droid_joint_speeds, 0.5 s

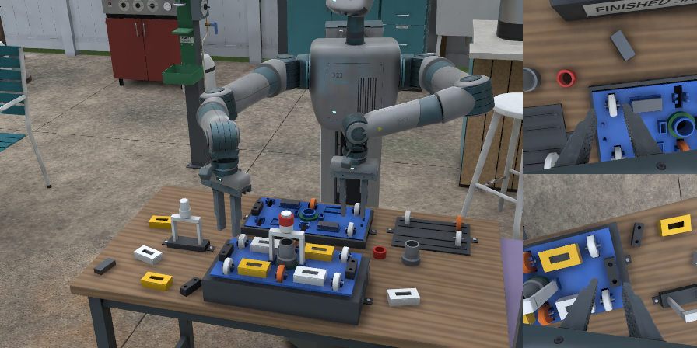R joints 91 27 -80 45 -97 98 -130, 799 -338 163, 0 0 -100, -54 -84 0, 40. L joints 99 14 -103 96 97 -78 72, 585 -11 99, 0 0 -100, -15 -99 0, 44. Torso joints 652. Base. Camera 2179 -74 994, -89 -11 -44, -11 99 -4

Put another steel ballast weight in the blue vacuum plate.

[0.01, 0.00, 0.00, 0.00, 0.00, 0.01, 0.00, 0.69, -0.04, 0.09, -0.09, -0.22, 0.01, 0.06, 0.30, 0.66, -0.004, 0.000, 0.000, 0.000]
